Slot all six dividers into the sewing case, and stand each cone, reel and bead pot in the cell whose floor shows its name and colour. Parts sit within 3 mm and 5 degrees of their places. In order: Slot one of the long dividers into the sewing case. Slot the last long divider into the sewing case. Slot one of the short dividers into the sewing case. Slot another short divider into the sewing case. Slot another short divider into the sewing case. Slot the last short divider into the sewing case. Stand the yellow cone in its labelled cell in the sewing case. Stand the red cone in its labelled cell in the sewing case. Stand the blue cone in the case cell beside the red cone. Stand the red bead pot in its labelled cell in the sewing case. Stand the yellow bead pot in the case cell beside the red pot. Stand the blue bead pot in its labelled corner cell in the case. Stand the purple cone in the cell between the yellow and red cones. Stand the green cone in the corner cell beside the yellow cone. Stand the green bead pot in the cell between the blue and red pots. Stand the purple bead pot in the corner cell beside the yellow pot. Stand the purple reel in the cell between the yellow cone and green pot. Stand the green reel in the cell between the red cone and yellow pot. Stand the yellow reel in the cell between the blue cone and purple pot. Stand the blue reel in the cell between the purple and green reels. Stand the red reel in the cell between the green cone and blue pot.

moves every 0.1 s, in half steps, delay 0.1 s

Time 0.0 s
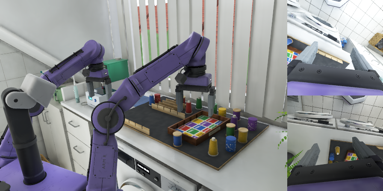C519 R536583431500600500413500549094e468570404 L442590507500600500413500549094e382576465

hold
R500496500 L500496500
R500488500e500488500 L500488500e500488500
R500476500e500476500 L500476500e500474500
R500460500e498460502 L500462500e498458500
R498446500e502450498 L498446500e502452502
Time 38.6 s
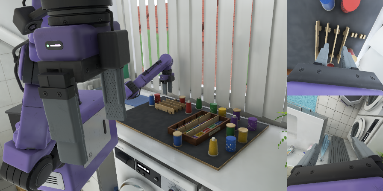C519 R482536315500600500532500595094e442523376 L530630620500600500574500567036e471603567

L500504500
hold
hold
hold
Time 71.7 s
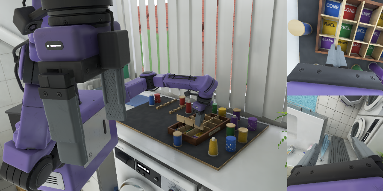C519 R482536315500600500532500595094e442523376 L556635509486598516576500565003e500586554

hold
hold
L498506500
L498512502
L498518502
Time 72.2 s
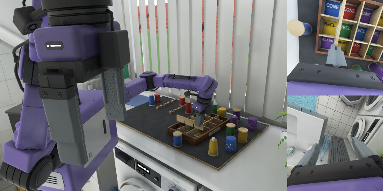C519 R482536315500600500532500595094e442523376 L556636509486598516576500565003e500587554

L500520502
L500520500
L500522500
L500528500
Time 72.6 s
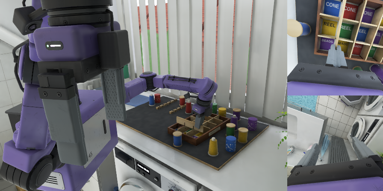C519 R482536315500600500532500595094e442523376 L556639509486598516576500565003e500587554

L500534500
L500536500
L500532500
L500524500
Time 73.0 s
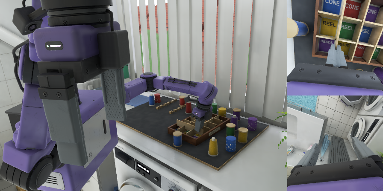C519 R482536315500600500532500595094e442523376 L556644509486598516576500565003e500588554

L500516500
hold
L498504500
hold
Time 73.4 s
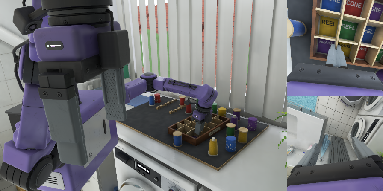C519 R482536315500600500532500595094e442523376 L556647509486598516576500565003e500589554

hold
L500500500
hold
L500500500500500500540
L500500500500500500540
L500500500500500500540
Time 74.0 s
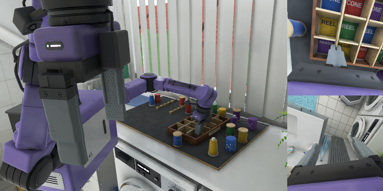C519 R482536315500600500532500595094e442523376 L556647509486598516576500565030e500589554

L500500500500500500513
hold
hold
L500496500
L500474500
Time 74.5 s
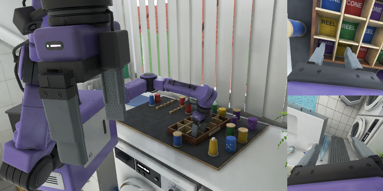C519 R482536315500600500532500595094e442523376 L556647509486598516576500565056e500589554

L500448498
L503420488498500498500
L506404474496500496500
L513406449494500494500e523478479
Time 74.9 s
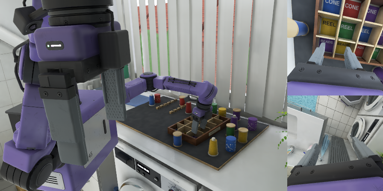C519 R482536315500600500532500595094e442523376 L556639508487598515576500565056e500586554

L519420425490500493500
L526444399487500491500
L531468380485500487500
L534490370483500485500
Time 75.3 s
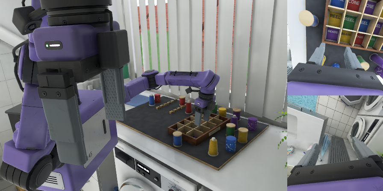C519 R482536315500600500532500595094e442523376 L560627496491599510576500565056e506583548

L534504370483500485500e550500443
L526512395485500487500e539510454
L518516429e526508468
L510516461e511508487
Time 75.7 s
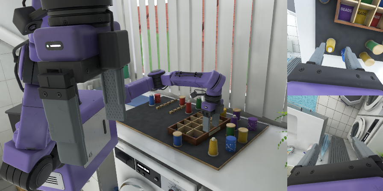C519 R482536315500600500532500595094e442523376 L565627477498600502576500565056e513583540

L505514482
L502510492
hold
hold
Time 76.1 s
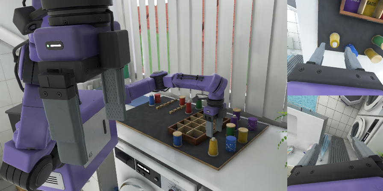C519 R482536315500600500532500595094e442523376 L565629474499600501576500565056e514584539

hold
hold
hold
L498526500
L498552500
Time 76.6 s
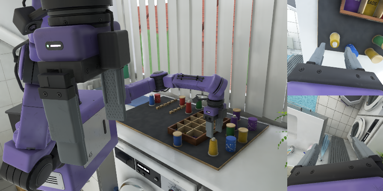C519 R482536315500600500532500595094e442523376 L566630474500600501576500565056e514584539

L496568500
L498564500
L498550500
L500532500
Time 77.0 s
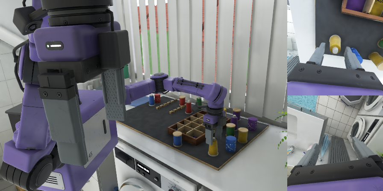C519 R482536315500600500532500595094e442523376 L565640474499600501576500565056e514587539

L500518500
hold
hold
hold
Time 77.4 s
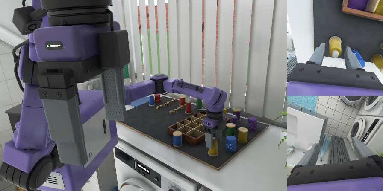C519 R482536315500600500532500595094e442523376 L565642474500600501576500565056e514588539

hold
L500500500498500500460
L500498500498500500460
L500498500500500500465
hold
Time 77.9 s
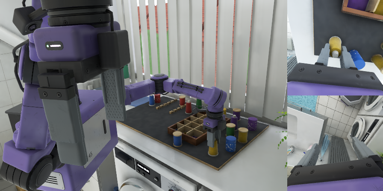C519 R482536315500600500532500595094e442523376 L565642474500600500576500565032e514588540

L500496500
L500476502e500500500
L500452508
L498430528
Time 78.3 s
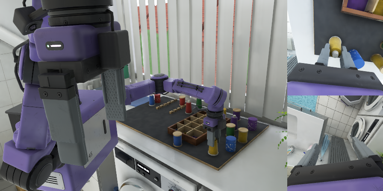C519 R482536315500600500532500595094e442523376 L565639474500600500576500565032e513587540

L499418552
L499422584
L499434610500500500500
L500450632
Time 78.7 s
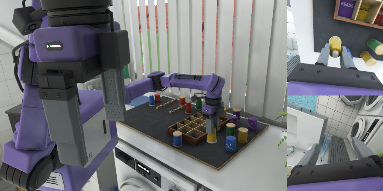C519 R482536315500600500532500595094e442523376 L565627485500600500576500565032e508584545

L499466644
L499480652
L499490654
L499496656
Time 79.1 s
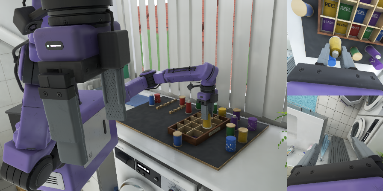C519 R482536315500600500532500595094e442523376 L565622508500600500576500565032e498585555

L499500656
L499504656
L499508654
L499516648
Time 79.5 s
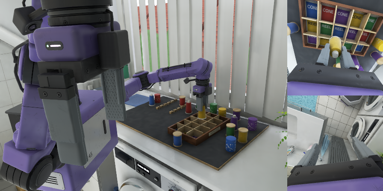C519 R482536315500600500532500595094e442523376 L565623532500600500576500565032e489587561

L500520636
L500524604
L500522570
L500520538
